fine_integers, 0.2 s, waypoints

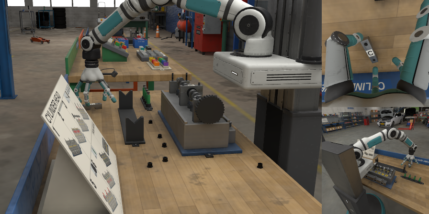R 618 -399 46, 0 0 -100, 85 52 0, 99, tips 0 -58 147, 113 -36 129, 34 47 147, -34 47 147, -113 -37 129. Base. Camera 602 1272 466, -16 -95 -26, -99 17 1
61839,-39919,4626,-15373,-27339,-30,9943,0,-5751,14672,11252,-3636,12943,3412,4681,14655,-3400,4664,14671,-11313,-3686,12878,0,0,0

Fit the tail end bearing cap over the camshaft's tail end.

61845,-39936,3108,-14929,-27669,-30,9985,0,-5775,14674,11263,-3630,12934,3415,4651,14684,-3452,4714,14673,-11234,-3635,12855,-8,3,0
